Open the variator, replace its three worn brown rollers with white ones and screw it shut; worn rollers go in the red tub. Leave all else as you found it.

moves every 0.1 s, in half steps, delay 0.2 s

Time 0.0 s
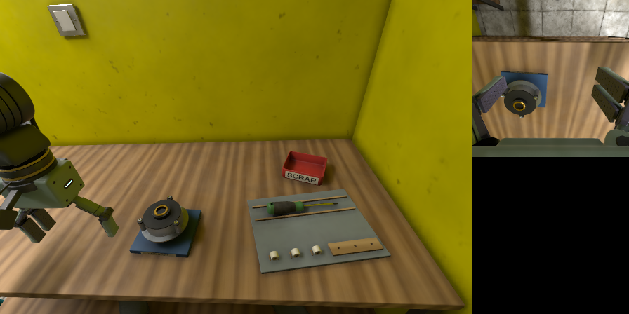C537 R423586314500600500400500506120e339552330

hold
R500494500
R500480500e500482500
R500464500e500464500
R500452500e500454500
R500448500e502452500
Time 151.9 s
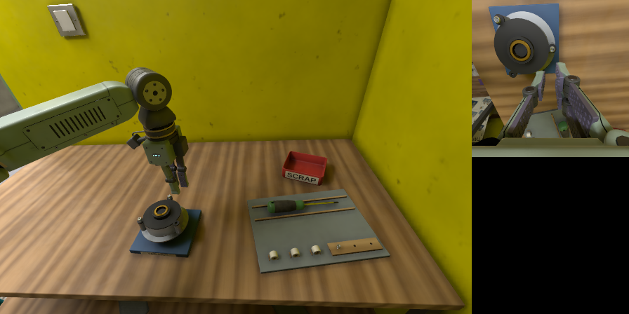C537 R452598358500600500513500599016e389549294

R498518500
hold
R500500500
hold
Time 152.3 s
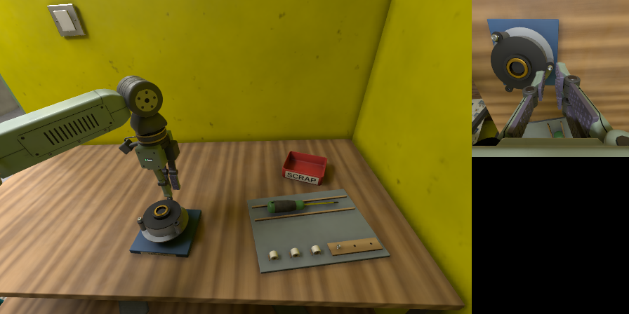C537 R451601358500600500512500599016e388551293

R500502500
R500510500
R498520500
R498522500498498500500
R500518500
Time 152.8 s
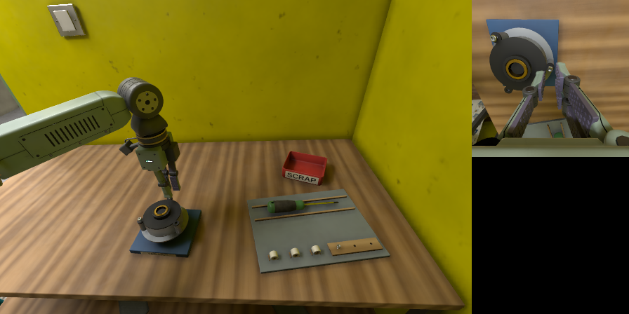C537 R450604358500600500512500599016e388551293

R502512500
hold
hold
hold
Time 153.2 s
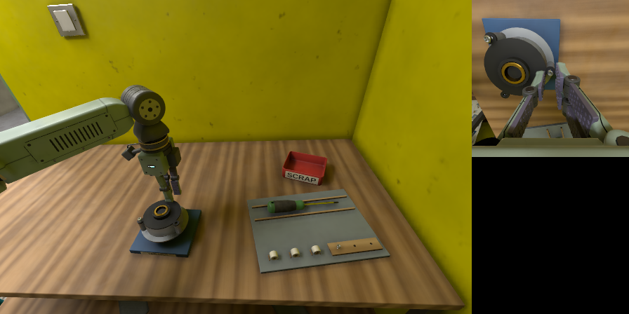C537 R450606358500600500512501599016e387553294

R500500500500500500484
hold
hold
hold
hold
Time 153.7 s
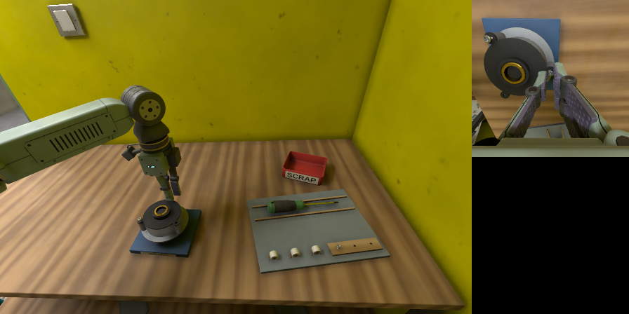C537 R450606358500600500512501599009e387553294

hold
hold
hold
hold
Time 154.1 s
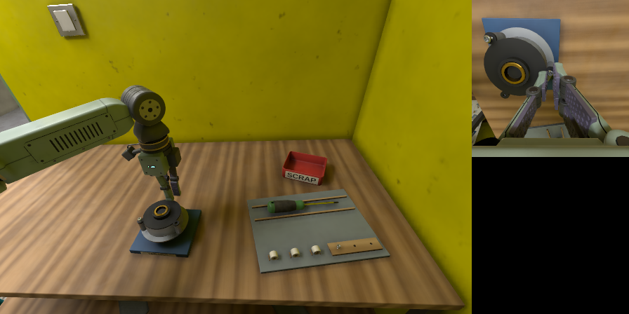C537 R450606358500600500512501599008e387553294

hold
R500500500502492500500
R500498502502476500500
R498498502500466500500
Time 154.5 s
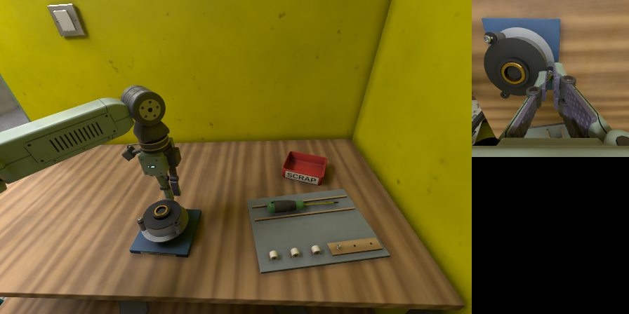C537 R450606358500600500509500600007e387552294

R500500502500462500500
R500500502500462500500e500498500
R500498502500462500500
R500498502500470498500
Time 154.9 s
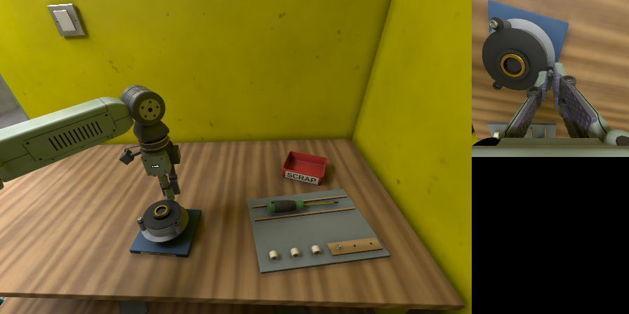C537 R450605358500600500478500598007e388551293

R500498502
R500496500
R500496500
R500496500
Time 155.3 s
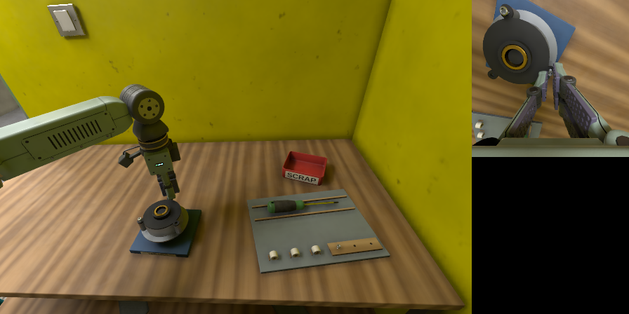C537 R450605359500600500469500595007e388550293

R500492500
R500492500
hold
hold
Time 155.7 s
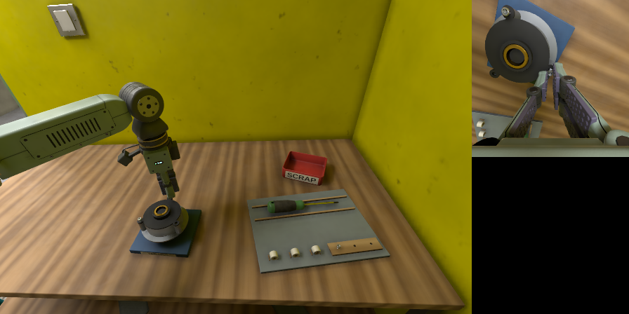C537 R450603359500600500469500595007e388550293

hold
R502482500
R510464497500502500500
R544466486500514502500
R582482477500524502500
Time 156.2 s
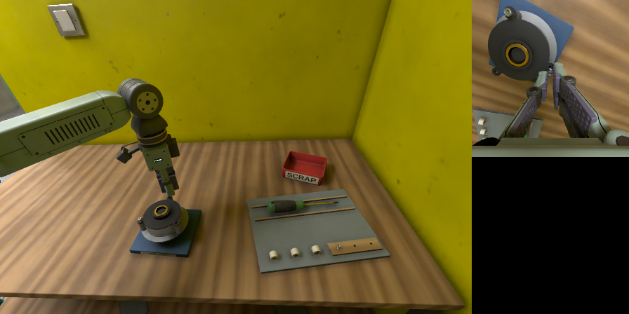C537 R451600358501600500470500595007e389548293

R609492471500532500500
R622494465500536498500
R626498462500538500500e567502549
R624502465500538500500
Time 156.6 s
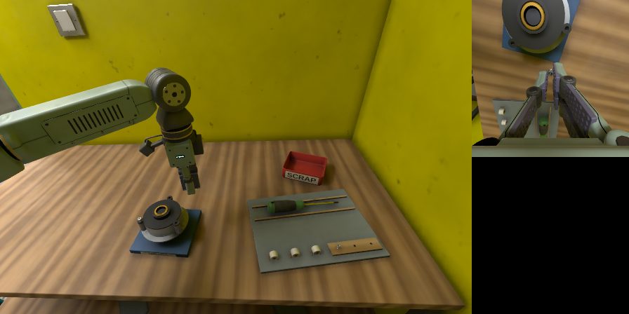C537 R473597352500600500492500600007e399545301

R622506465500538498500
R622508465500538498500
R624514465500538498500
R624518465500536500500
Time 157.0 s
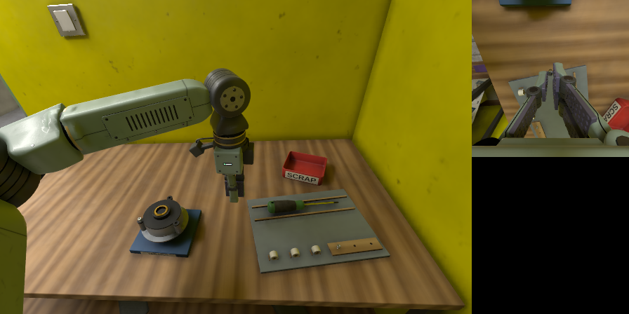C537 R504598343500600500525500597007e417545311

R622520465500536500500e601518532
R622522465500538498500
R620526465502536498500
R618530465502536498500
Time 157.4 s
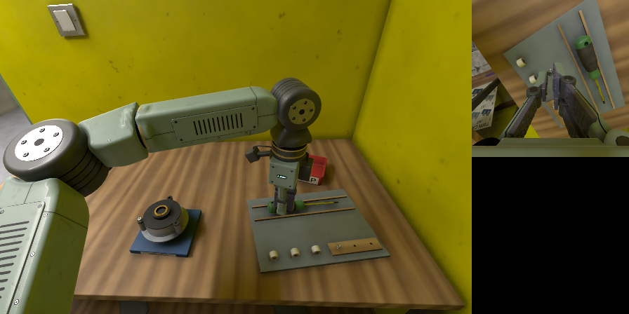C537 R531603335499600500551501586007e440549318

R620534465500536498500
R615536468500534498500
R599532472502530498500
R576530479502524498500
